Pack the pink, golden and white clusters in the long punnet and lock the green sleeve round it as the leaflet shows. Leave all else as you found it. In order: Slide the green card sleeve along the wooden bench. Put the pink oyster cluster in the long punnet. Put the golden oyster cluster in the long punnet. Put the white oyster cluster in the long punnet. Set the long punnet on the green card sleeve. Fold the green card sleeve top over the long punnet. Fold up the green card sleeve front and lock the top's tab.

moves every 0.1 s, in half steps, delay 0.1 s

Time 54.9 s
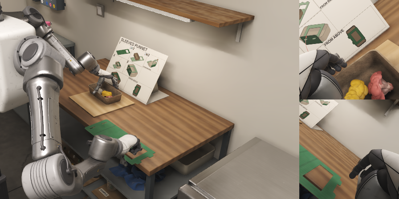C528 R494712517525591532555459573049t511506633i516596635m507547580r489543572e447647403 L446719668500600500424500435104t507522627i525376629m506376629r489376625e354617649

Rt503510490i500490490 Lt499504499i500504502m500500499r500505503
Rt501504495i499496495 Lt498505498i500506503m500502501r500502502
Rt501503496i500496495 Lt499501499i500506502m500503501
Rt500502498i500497498 Lt500499499i500500499m500502502
Lt501496500i500498499
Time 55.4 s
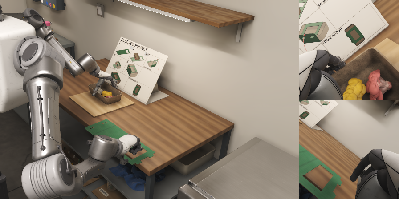C528 R494712517525591532555459573032t514517624i516584625m507547580r489543572e447647403 L447720669500600500424500435104t507522628i525384632m506381631r489380628e354619649

Rt500502499 Lt500498500i500496499
Rt500504502i501494498m500500499r500501499 Lt500497501i500497499
Rt500511501i502487496m500500497r500500497 Lt500495503m500502501r500502501
Rt500500499i500501500m499500500r499500500 Lt501495503m500505503r500506503
Rm500500501r500500501 Lt501495503m500505503r500507503
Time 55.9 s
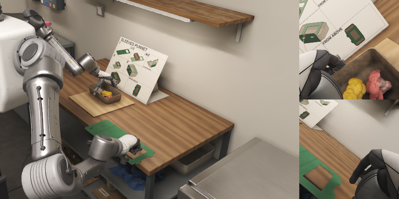C528 R494712517525591532555459573020t515525624i518573621m507547578r489543570e447647403 L447720668500600500424500435104t508517629i525379630m506382633r489381629e354619649

Lt500495502m500505502r500506502
Lt500498502m500506501r500506501
Lt500501499m500506500
Lm500505500r500501500
Lt501492503i500502501m500501500
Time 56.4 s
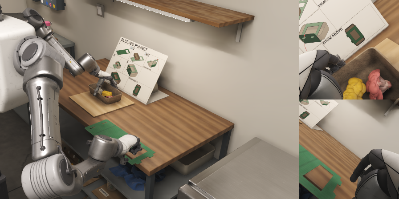C528 R493712517525591532555459573029t515520622i517582623m507547580r489544571e447647403 L447720668500600500424500435104t508516631i525379630m506390635r489389631e354619649

Lt500489504i500505502m500501501r500501500
Lt500488504
Lt500489503m500503501
L498496500t500491502m500505500r500503501
L498488500t500491502r500504501
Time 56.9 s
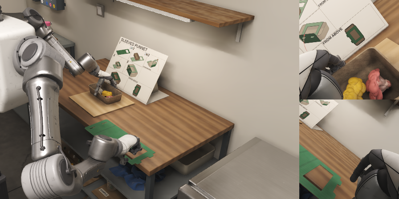C528 R493712517525591532555459573029t515520622i517582623m507547580r489544571e447647403 L446720668500600500424500435104t509512632i525383631m506388636r489388631e354618649

L499468496500502500500t499492502
L500450488500504500500t499493502i500502501
L504454465500516500500t499493502
L508474438500528500500t499493502e500474502
L512488421500534500500t499493502e506484499
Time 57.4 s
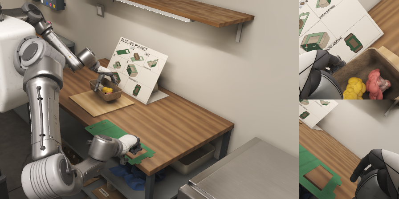C528 R493712517525591532555459573029t515520622i517582623m507547580r489544571e447647403 L448712664500600500419500441104t509512632i525383632m506389635r489389631e353612650

L513496417500536500500t499492502e514496498
L515498417500536500500t499492502e515498495
L515498417500538500500t499492502e521494495
L515496417498538498500t498493501
L513500417498536500500t498493501
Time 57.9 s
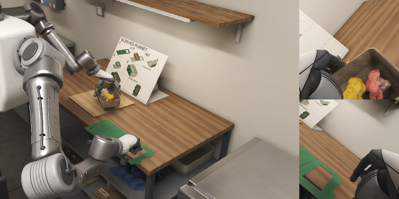C528 R494712517525591532555459573029t515520622i517582623m507547580r489544571e447647403 L452711642500600501404500471104t509512632i525383632m506389635r489389631e356610649

L513498419498536500500t498493501
L513498417500536500500t498494501
L513498417500536500500t498494501
L513498417498538500500t498494501
L513498417498538500500t497494501
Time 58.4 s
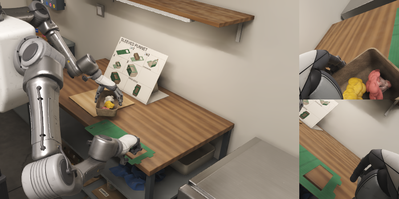C528 R494712517525591532555459573029t515520622i517582623m507547580r489544571e447647403 L456711620500600501400500503104t509510632i525383632m506390635r489389631e363609647

L513498419500536500500t497494501
L513498419500536498500t497494502
L513498417500536498500t497494502
L513498417498536500500t497494501
L515496417498536500500t498492502
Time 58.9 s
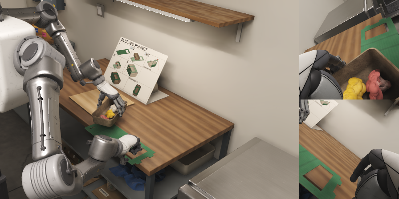C528 R494712517525591532555459573029t515520622i517582623m507547580r489544571e447647403 L461711599501600501407500536104t508513632i525383632m506389635r489389631e375608642

L515496417500536500500t498492502m501504501
L513498417500536500500t498493501
L513498419500536500500t498493502
L512500425500534500500t498493501r500504501
L506516448500522500500t498493501
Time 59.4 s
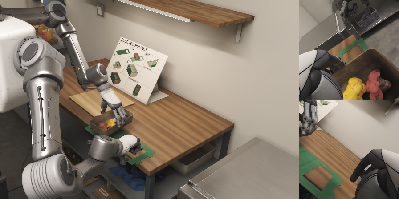C528 R494712517525591532555459573029t515520622i517582623m507547580r489544571e447647403 L465712577500600501424500565104t508513632i525383632m507389636r489389631e390604632

L502532473498512500500t498491502m500504500r500503501
L499524492t498490503i499501500
Lt498491503
Lt498492502
Lt498493502
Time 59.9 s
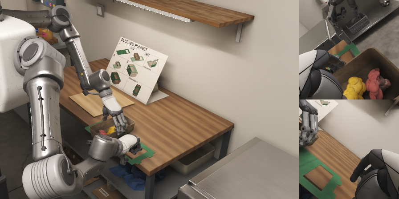C528 R493712517525591532555459573029t515520622i517582623m507547580r489544571e447647403 L466716572500600500429500571104t508513632i525383632m506388635r489388631e396608627

L496500501t498493502i500502500
L493510505t498492503
L489518510t498492502
L491522509t498492502i501500500
L494520503t498493502m500505501
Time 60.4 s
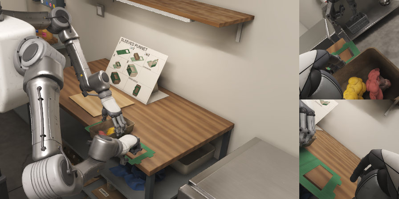C528 R494712517525591532555459573029t515520622i517582623m507547580r489544571e447647403 L465719573500600500429500571104t509512632i524384631m506389635r489389632e395610627

L496510499t498494501
Lt498494501
Lt498493501
L498500500t498494501i499501501
Lt498496501m500503500r501502500
Lt499499500i500501500m500501500r500501500
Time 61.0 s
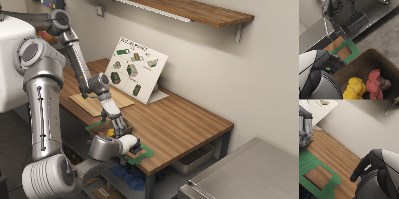C528 R494712517525591532555459573029t515520622i517582623m507547580r489544571e447647403 L465721574500600500429500571104t509510632i525384632m506390636r489389632e394612627

Lt500501500i501500499m500499500r500499500
Li501499499
Lt500501500i500498499m500499500r500499500
Li500498499m500499499r500499500
Lt500502499i500496497m500497498r500497499
Lt499506497i500491495m500492496r500492496
Lt499512493i500487492m500489494r500491494
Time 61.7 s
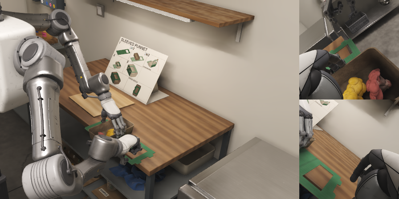C528 R493712517525591532555459573029t515520622i517582623m507547580r489544571e447647403 L465721574500600500429500571104t508514632i526382630m506387635r489387631e394612627

Lt499512494i499485490m500488492r500492494
Lt499511495i499486489m500488492r500491494
Lt499510493i500489490m500489491r500490493
Li500493493r500490493
Li500497497m500496496r500492494
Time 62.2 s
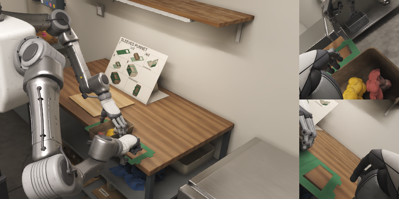C528 R494712517525591532555459573029t515520622i517582623m507547580r489544571e447647403 L465721574500600500429500571104t507526626i525360614m507368622r489371621e394612627

Li500500501
Lt500500498i500502502
Li500503502
Li500503502
Li500503503
L498496498
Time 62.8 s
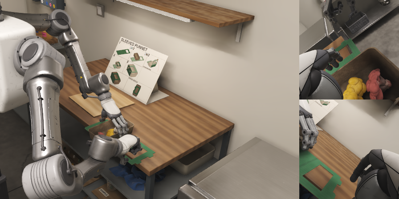C528 R494712517525591532555459573029t515520622i517582623m507547580r489544571e447647403 L465721574500600500429500571104t506533619i525361615m507365620r489365616e394612627

L498494498i500503503
L498490500
L496482501i500502502
L496464499
L496448499i500501501
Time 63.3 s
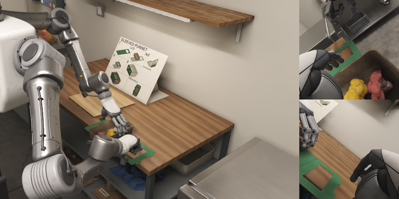C528 R494712517525591532555459573029t515520622i517582623m507547580r489544571e447647403 L465719574500600500429500571104t506533619i525365619m507365620r489365616e394611628

L494436503496488499500
L491438508488472500500
L488460514482460499500
L486486516478452500500e430558546
L485500519476448500500e426576540
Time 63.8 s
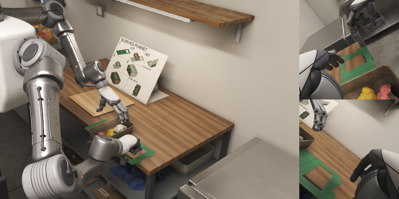C528 R493712517525591532555459573029t515520622i517582623m507547580r489544571e447647403 L463706575501600491416506554104t506533619i525366619m507365620r489365616e386605635

L484502517476446500500e420588533
L486502514478446500500e417592526
L484502515478446500500e417594515
L484502517477448498500e422594505
L484502517477448498500
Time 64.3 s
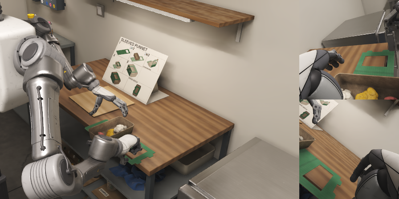C528 R494712517524591532555459573029t515520622i517582623m507547580r489544571e447647403 L461706579510596472401512505104t506533619i525366619m507365620r489365616e366626642

L484504515478448500500
L484504513478448500500
L484502513477448498500
L484502513477446498500e450578468
L484504513478448500500
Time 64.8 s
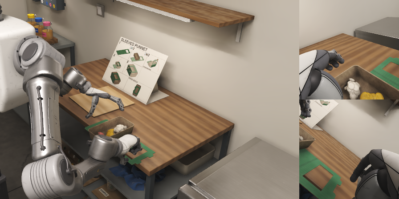C528 R494712517524591532555459573029t515520622i517582623m507547580r489544571e447647403 L458707583527588462410509457104t506533619i525366620m507365620r489365616e348649639

L485502510480452499500
L489502508484460499500
L490502504488470500500
L494500499494484499500
hold
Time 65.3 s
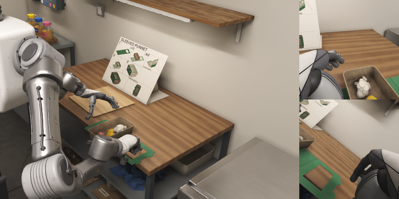C528 R493712517525591532555459573029t515520622i517582623m507547580r489544571e447647403 L456707586541582461430500428104t506533619i525366620m507365620r489365616e340664630

hold
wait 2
Lt500498502i498503503m499508503r500502501
Lt501491507i496509509m498536505r499521507
Lt501485510i493517512m499573486r498569498
Lt502481511i494519511m501573467r499582471
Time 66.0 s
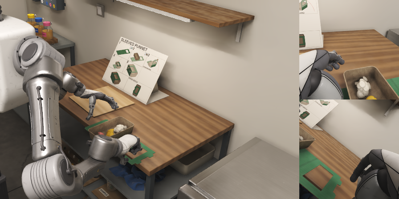C528 R493712517525591532555459573029t515520622i517582623m507547580r489544571e447647403 L455707585542582461432500427104t506530622i523368623m505378623r489370619e339665629

Lt502485508i496514507m502547461r501563449
Lm501517475r502526458
hold
Lm500502494r501501494
R498502500 Lt501496501i500502501
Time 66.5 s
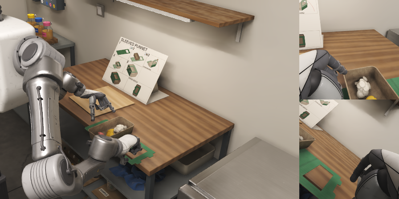C528 R493712517525591532555459573029t515520622i517582623m507547580r489544571e447647403 L455707585542582461432500427073t509510633i517389635m506452584r489457573e339665629

R495518509502498498500 Lt501493501i499505501
R491536518503496495500 L498500500t502490500i500508500
R487548522505496495500 L500508498t502490500i500510500
R488550524505498495500 L501516496500502500500t502490500i500510500e506500497
R488552524505498495500 L501520496t502490497i500510497
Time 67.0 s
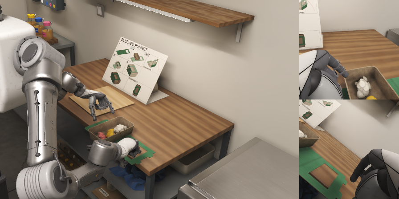C528 R492719520526590535553457573029t515520622i517582623m507547580r489544571e440656406 L456708585542582461432500427057t510499634i516399636m507453581r489456571e339666629

R492550526506496497500 L502522498t503489493i500510493
R498542527506496497500 L501522496498500500500t503490490i500510490
R507530529 L501520494t502491492i500508493
R515516528 L501516496t500497500i500503500m500500499r500500499
R523504527e552508510 L501514496500502500500t500502501i500500499r500500501
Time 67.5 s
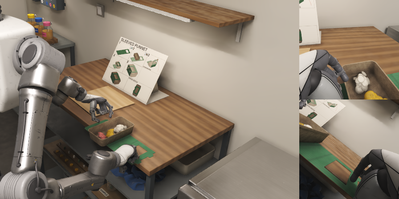C528 R492731527528588539550452572029t515520622i517582623m507547580r489544571e423673419 L457714584541582460431499427032t514483624i516416626m507453581r489456571e340668626

R526498524e559500505 L502512498t500500498i500502497r500500501
R522498521e557498503 L500512498
R512492512e544494499 L498508498t500499500i499500500
R503486504e529490493 Lt500496501i500503500m500500499r500500498
R498482500e525484490 Lt500494500i501506498m500500496r500500497
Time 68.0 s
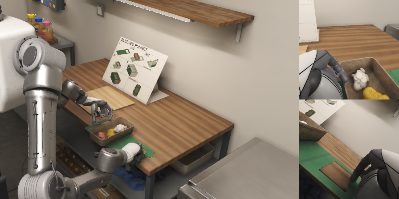C528 R498731533528588539550452572029t515520622i517582623m507547580r489544571e436674421 L457717584541582460431499428030t514482622i516418624m507453580r489456572e340669625

R498480500e526482488 Lt500494499r500500497
R498468500e538474484 Lt500500499i500498500m500500502r500500501
R496456503e549464478 Li499495501
R493440505e561454478
R487430510e566450481 Lt500503500
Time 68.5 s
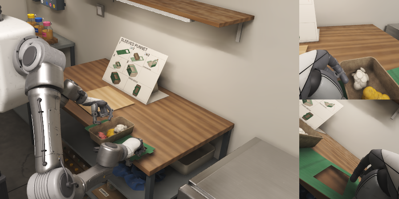C528 R498724533528588539550452572029t515519622i517582623m507547580r489544571e444668417 L457717584541582460431499428026t515479622i517420623m507453579r489457570e340669625

R479422518e567452487
R470420525e564462498
R461422535e560476510
R456426542t500501501e554492524 Lt500502501i500499501
R454436544e544510533 Li500498501
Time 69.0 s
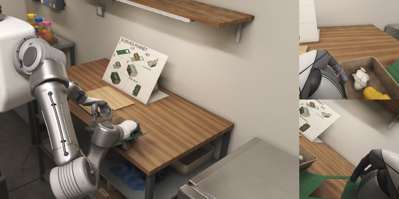C528 R492705539528588539550452572029t515519622i517582623m507547580r489544571e461657415 L457717584541582460431499428028t515480621i517419623m507453580r489456571e340669625

R454448544e531526540
R451458546t500501500e522540547
R449464549e513550557
R446472551e504562564 Li499499500
R446478551t500501499e495566572
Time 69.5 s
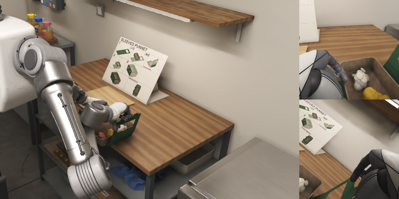C528 R480692551528588539550452572029t515520623i517582623m507547580r489544571e468665426 L457717584541582460431499428029t515481622i517418624m507453580r489456571e340669625

R446486553e488566575
R446496551e480564574 Lt500501501
R446506551e473558571
R449512549e470552566
R458514539e474538551
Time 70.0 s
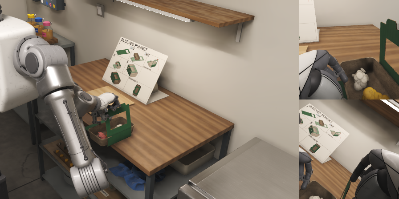C528 R468690563528588539550452572028t515520622i517582623m507547580r489544571e463682445 L457717584541582460431499428029t515481622i516418624m507453580r489456571e340669625

R466516530e479526536 L498502498
R480510515e489514520 Li500501500
R491504506t500499500
hold
hold
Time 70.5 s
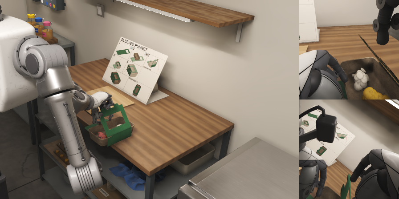C528 R459693571528588539550452572028t515520622i517582623m507547580r489544571e458688453 L457717584541582460431499428029t515481622i516418624m507453580r489456571e340669625

R501504494504494497500t500497501i500502501 L496500501500500498500
R500512490507488495500t498493505i499505504 L492498503497500496500
R502520486504482497500t497487509i500509508 L489504508495500495500
R504524485498478502500t497486509i500508509 L487512510495500493500
R506528487496470503500t498489506i501507507 L491530508492498491500e473520484
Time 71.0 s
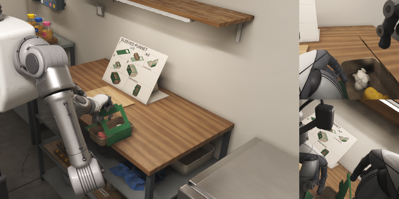C528 R460696570527586544543449574038t513513627i516587628m507547580r489544571e462684447 L456717585542580458431499428029t514481623i516418624m507453580r489456571e338670625

R508530487496464503500t498487502i500510504 L496546501491498491500t500500501
R510526488494462503500t498490500i500512502 L501550496491500491500t500499500
R509518492494462503500t498488499i500511501 L503540493492500491500
R508512497496462501500t499492500i501512498e575432500 L503528493
R508512501496462501500t499496501i500511497 L501516496
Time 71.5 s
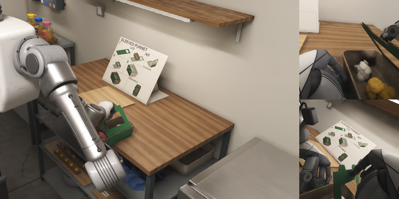C528 R462703567511588545520453586066t510494633i516605636m507547580r489544571e479668440 L456727585548574453431499428028t515480623i516418624m507453580r489456571e332677618

R509512503498462500500t500499501i501508497 L500506498
R511512504498462500500i500507497
R513510504498462500500i501504498
R515510506496462501500 Lt500501500
R515510506496462501500
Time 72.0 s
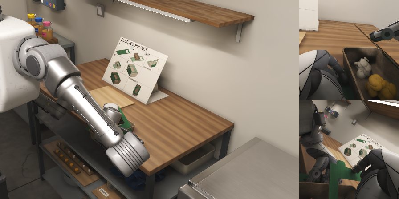C528 R464706568496590544489455589074t509490633i516613634m507547580r489544571e494653443 L457729584549573452431499428028t515480622i516419624m507453580r489456571e332678616

R517508505498464500500
R515506504500468502500i500503499
R512506502502472502500 Li500499500
R511508502509478505500
R509510503513486506500i499500500 Lt500501501
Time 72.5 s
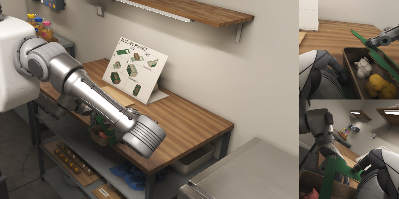C528 R468709569482590541463456582075t509490633i517615633m507547580r489544571e505644451 L457729584549573453431499428028t515480622i517419623m507453580r489456571e332679616

R502510502513492508500
R498506502513498506500i500498501
R494504501509506505500i500497501
R493502497502512502500i500497501
Ri500497501 L498496498
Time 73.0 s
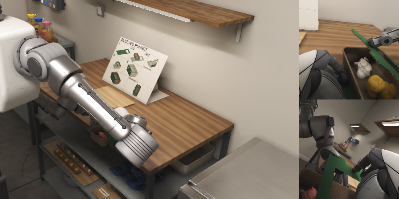C528 R469711570475583549461445574075t509490633i516615633m507547580r489544571e498652448 L457729584549573452431499428028t515480622i517418623m507453580r489456571e332678616

L498490498t500501501
R496502503497500496500i500498501 Lt500501501
R495508505491498495500i500498501 L498494500
R493514505487494494500
R493516505483494493500
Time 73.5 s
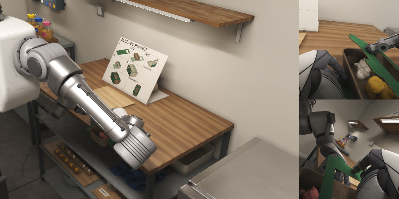C528 R468712570478585547463448577074t509490633i516613634m507547580r489544571e499652448 L457728584549573453431499428029t514481623i517418623m507453580r489456571e332678617

R491520506482494491500
R493518505482494491500
R492516503484494490500
R494514503487496492500 Lt500499499
R494510501491496495500
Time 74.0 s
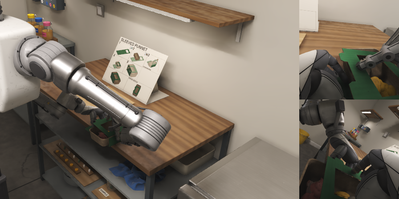C528 R467717571482593533455463581074t509489633i516612634m507547580r489544571e509643460 L457728584549573453431499428029t514481623i516418623m507453580r489456571e332678617

R496506501493498497500t500502501 Li500501500
hold
R496500501498500498500
hold
hold
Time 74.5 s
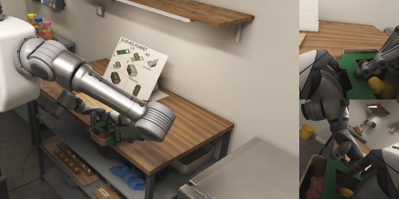C528 R467719571485595528453468583074t509489633i516611635m507547580r489544571e512639465 L457728584549573453431499428028t515480622i516418623m507453580r489456571e332678617

Rt500502501i501500500
R498498498
R498498498502500502500
R498496498505500503500i500501499
R498496498507500503500
